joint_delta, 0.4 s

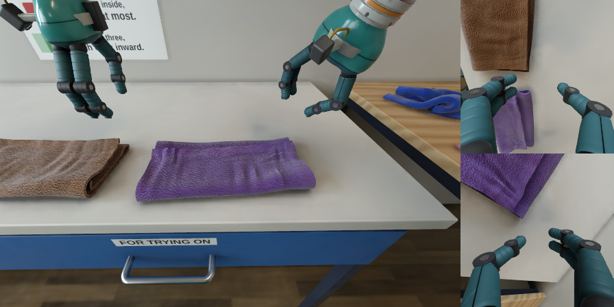R joints 87 60 -87 105 72 -51 27, 531 -134 915, 38 24 -89, 63 64 44, 36, tips 0 -27 146, 12 26 147, -12 26 147. L joints 95 60 -94 94 -86 68 53, 513 215 928, 11 0 -99, 99 -1 11, 65, tips 0 42 145, 12 -41 147, -12 -41 146. Torso joints 487. Base. Head 0 39. Camera 194 0 1056, 78 0 -63, 0 -100 0

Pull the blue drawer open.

R475501516549368466718501t500499500i500500500m500500500 L499517500512493495499501t500501500i500500500m500500500 E499500
